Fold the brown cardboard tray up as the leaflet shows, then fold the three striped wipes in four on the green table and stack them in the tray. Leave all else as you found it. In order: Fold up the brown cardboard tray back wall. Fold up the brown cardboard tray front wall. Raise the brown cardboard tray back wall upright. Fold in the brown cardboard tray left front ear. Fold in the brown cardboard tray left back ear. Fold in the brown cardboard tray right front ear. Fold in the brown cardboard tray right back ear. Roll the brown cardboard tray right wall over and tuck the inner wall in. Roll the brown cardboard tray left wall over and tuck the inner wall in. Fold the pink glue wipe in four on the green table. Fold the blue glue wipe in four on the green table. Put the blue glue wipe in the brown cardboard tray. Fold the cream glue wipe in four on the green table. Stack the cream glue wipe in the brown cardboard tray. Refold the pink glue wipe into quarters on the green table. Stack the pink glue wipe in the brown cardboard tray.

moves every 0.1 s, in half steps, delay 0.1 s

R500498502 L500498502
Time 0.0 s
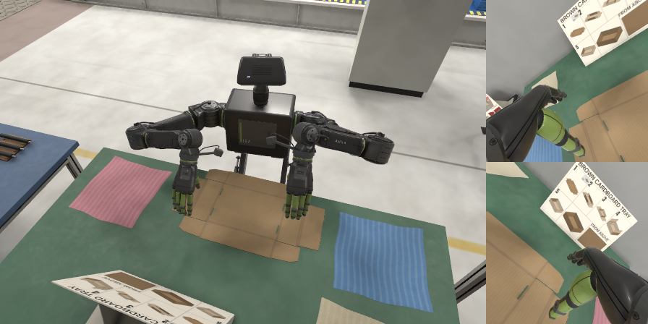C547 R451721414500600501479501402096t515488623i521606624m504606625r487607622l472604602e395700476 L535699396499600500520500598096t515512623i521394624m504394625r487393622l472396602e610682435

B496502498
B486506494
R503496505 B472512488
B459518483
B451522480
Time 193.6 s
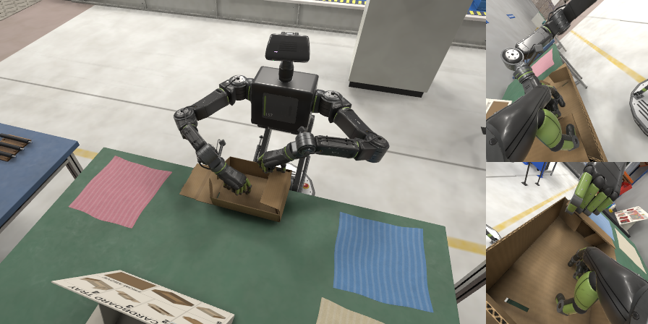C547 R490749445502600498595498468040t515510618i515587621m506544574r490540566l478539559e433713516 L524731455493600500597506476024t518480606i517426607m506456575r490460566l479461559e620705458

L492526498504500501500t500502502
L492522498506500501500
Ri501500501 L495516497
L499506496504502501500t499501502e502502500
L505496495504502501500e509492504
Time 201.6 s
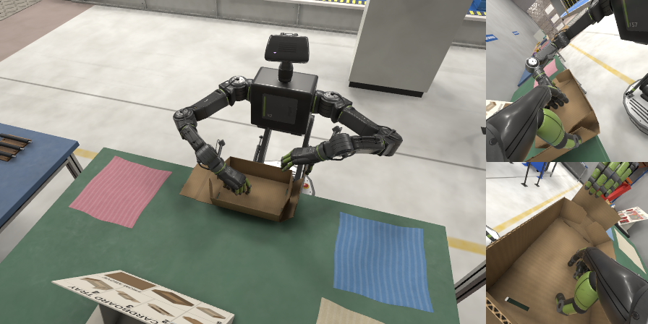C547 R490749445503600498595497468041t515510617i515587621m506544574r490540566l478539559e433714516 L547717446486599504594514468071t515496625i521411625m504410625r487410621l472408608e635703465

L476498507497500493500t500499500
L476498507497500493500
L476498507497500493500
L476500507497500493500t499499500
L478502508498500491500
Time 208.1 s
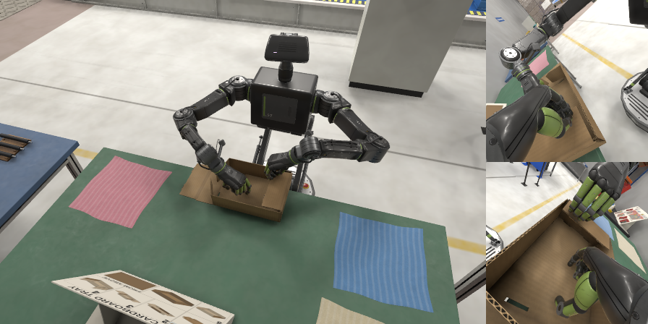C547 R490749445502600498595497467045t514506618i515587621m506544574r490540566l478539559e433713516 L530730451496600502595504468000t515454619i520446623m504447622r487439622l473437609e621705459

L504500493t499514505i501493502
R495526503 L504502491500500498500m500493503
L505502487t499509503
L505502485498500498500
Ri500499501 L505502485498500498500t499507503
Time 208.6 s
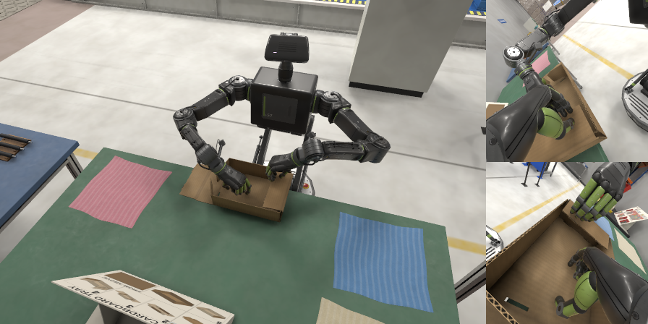C547 R490749445502600498595497468045t514505617i515587621m506544574r490540566l478539559e433713516 L531730448496600502594505467009t516464623i521439625m504440625r487439622l473437609e622706459

Rt501498500 L505502485499500496500t499507502
L505504485t498508502
L503504484
L501504486498500498500t497508502
Rt501498500 L499504485t496509502
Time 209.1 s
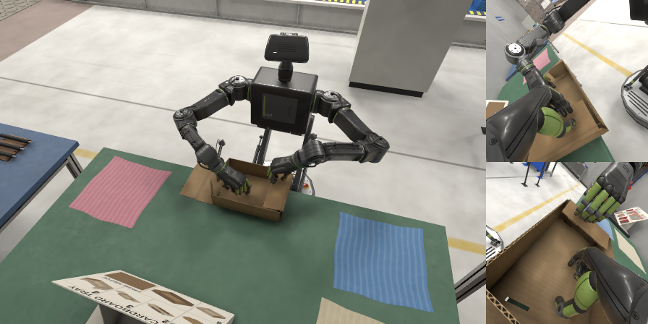C547 R490749445503600498595497468045t514505617i515587621m506544574r490540566l478539559e433713516 L532730445498600501595502467010t517464624i521439625m504440625r487439622l473437609e621705459

Ri501499501 L501504488498500498500t496509501
L502506490
L501506494t495508501
hold
Rt501498500
Ri501498502 L501506496498500498500t495507501
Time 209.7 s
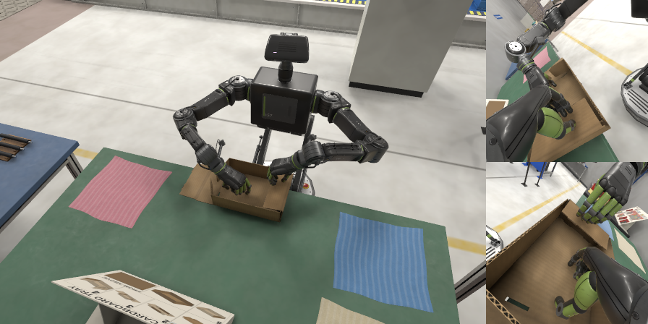C547 R490749445503600498595497468046t515505617i515588621m506544574r490540566l478539559e433713516 L532730444499600500595501468012t516467624i521439625m504440625r487439622l473437609e620705458

L501506496498500491500
Rt500498500 L499508494497500485500t495507501
Rt500501501 L497508495494500480500e477474495
Rt500503502i501498501 L495510495491500476500
Rt500504502 L495510495490500471500
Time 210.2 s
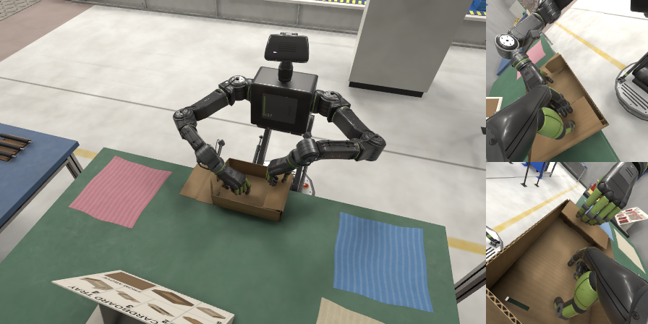C547 R489749445503600498595497468047t516503617i515588622m506544574r490540566l478539559e433714516 L532730443511599497594489468013t514468625i521439625m504440625r487439622l473437609e616702457

Rt499504502 L497510495491500474500
Rt499504501 L497510493492500478500
Ri501496500 L499508496495500485500t498503500
Rt498504500i501495500 Lt499501500i499501500
R500526500i501494500 L503504497498500498500t501498500
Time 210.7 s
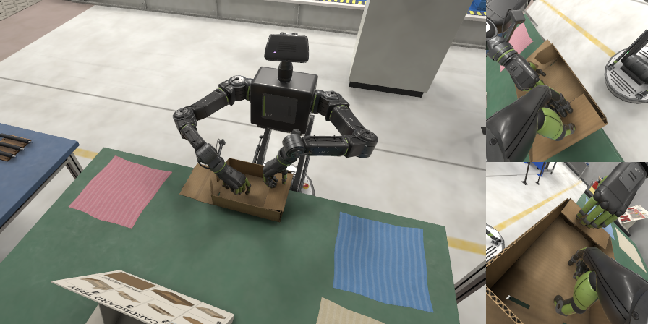C547 R489749445501600499594499467046t516506620i515590621m506544574r490540566l478539559e433713516 L531731443529595491590469469018t511473625i521439625m504440625r487439622l473437609e607696456

Rt497504500 Lt503495499
Rt498504499i501493500 Lt504494499
Rt497504499 L503502497t504504499i500491500m500492500r500491500l500492500
Ri500492500 L503500495t501518500i500477500m500482500r500480500l501484501
R500524502t496503500 L506500493t500524500i499471499m500475500r501480500l498477500
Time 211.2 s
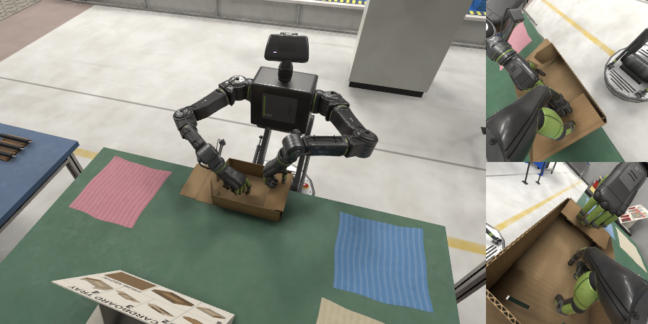C547 R489749445500600499595499467044t515508619i515589621m506544574r490540566l478539559e433713515 L532731442530595490590469469019t515471624i521437625m504436625r487435622l472433610e607696456

Rt497503499 L504500491i499470498l500482499
Rt498503499i501492501 L504498491i500481497m500487499r500491500
Rt498503499 L504498493i501499500m500492500
Rt500502499 L504498493i501508502
R495524503 L504498491
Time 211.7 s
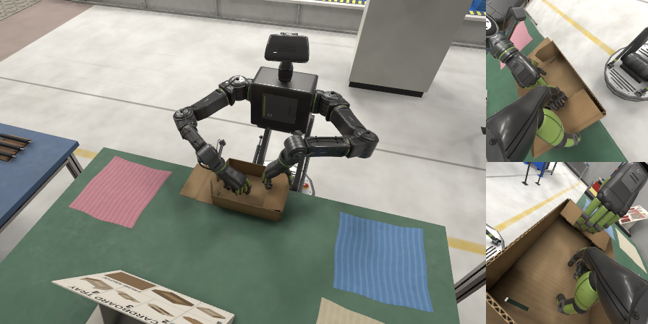C547 R490749445501600499595498468040t513510618i515587621m506544574r490540566l478539559e433713516 L533731440530595490590469469068t515492624i521406624m504412625r488414622l472412609e608696456

L504498491500500500500i500505501
Rt501500500 L504498493
L504498493m500502500
R497526503 L504498491
Ri501493502 L504498491m499503500
